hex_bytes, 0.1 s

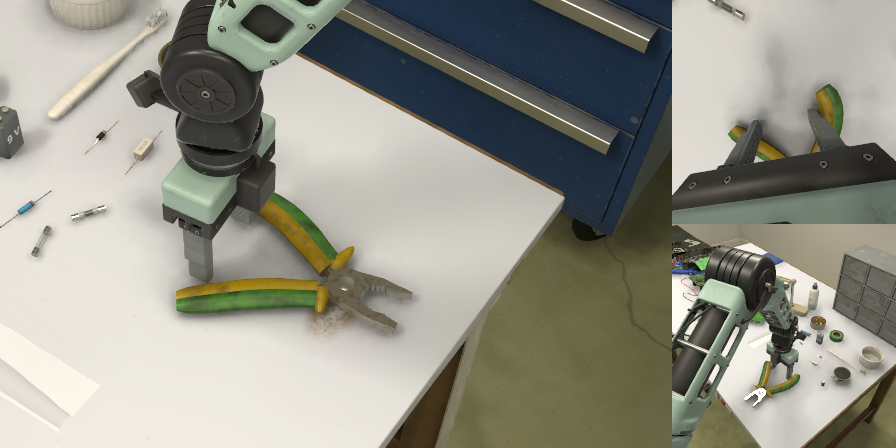R -52 810 616, 0 100 0, 44 0 90, 64. Camera 827, 5 78 62, 100 -6 0

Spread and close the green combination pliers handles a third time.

77F8107A28008008000D2
